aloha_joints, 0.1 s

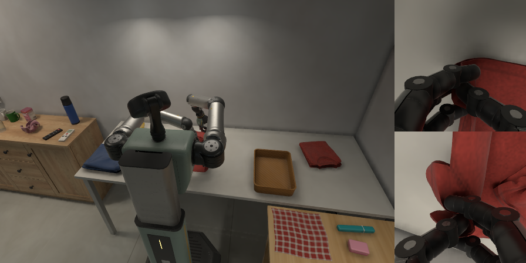R joints 103 1 -121 58 -76 10 43, 682 -113 102, 17 -24 -96, -21 94 -27, 0, tips 0 0 142, 23 -6 142, 0 16 150, -23 -7 141. L joints 93 4 -103 111 -58 -7 108, 365 -146 67, -1 -34 -94, -5 94 -34, 0, tips 0 4 143, 23 10 141, 0 -12 150, -23 6 142. Torso joints 675. Base. Camera -712 -354 1108, 79 18 -58, 18 -98 -7
[1.632, 0.068, -1.792, 1.934, -1.012, -0.114, 1.882, 0.00, 0.000, 0.004, 0.143, 0.023, 0.010, 0.141, 0.000, -0.012, 0.150, -0.023, 0.006, 0.142, 1.791, 0.023, -2.114, 1.019, -1.327, 0.180, 0.746, 0.00, 0.000, 0.000, 0.142, 0.023, -0.006, 0.142, 0.000, 0.016, 0.150, -0.023, -0.007, 0.141, 0.675, 0.000, 0.000, 0.000]

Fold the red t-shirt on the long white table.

[1.594, 0.154, -1.800, 1.990, -0.950, -0.158, 1.836, 0.00, 0.000, -0.013, 0.132, 0.023, 0.010, 0.140, 0.000, 0.011, 0.140, -0.023, 0.009, 0.141, 1.767, -0.062, -2.134, 0.957, -1.353, 0.156, 0.795, 0.00, 0.000, 0.017, 0.131, 0.023, -0.008, 0.141, 0.000, -0.008, 0.140, -0.023, -0.008, 0.141, 0.675, 0.000, 0.000, 0.000]
